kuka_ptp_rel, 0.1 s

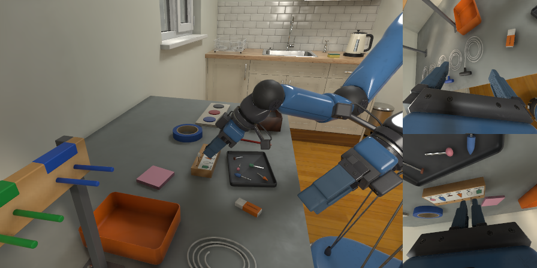R joints -33 36 71 -24 -77 39, 689 67 65, 62 -8 -78, 13 99 0, 14. L joints 16 -3 139 0 -87 121, 497 336 138, 72 20 -66, -41 -65 -64, 94. Torso joints 635. Camera 642 657 409, 11 -89 -44, -99 -13 0

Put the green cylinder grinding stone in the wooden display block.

R: PTP_REL {A1 0.69, A2 1.82, A3 -0.74, A4 3.38, A5 -6.07, A6 -0.65}
R: GRIP(16.6)
